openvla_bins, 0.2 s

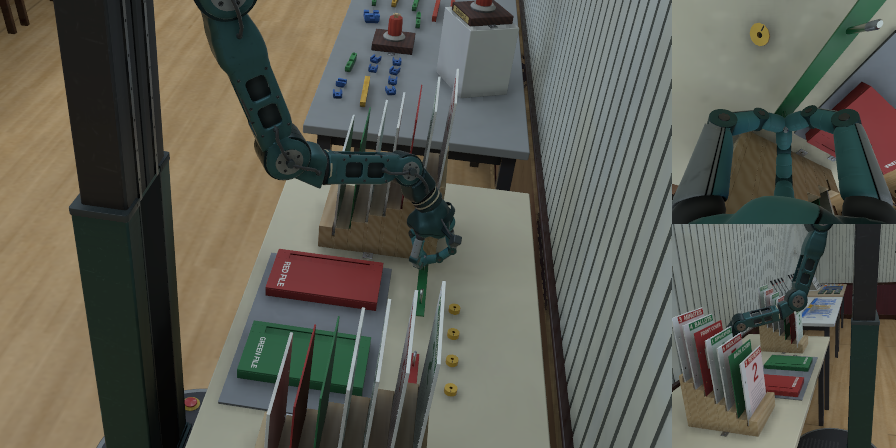R 191 84 1794, -6 82 57, -100 -8 2, 0, tips 0 -7 136, 9 5 136, -7 4 135. Base. Camera 1900, 6 -82 -57

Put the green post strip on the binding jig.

120 130 117 127 142 138 15 128 128 128 128 128 128 128 128 128 128 128 128
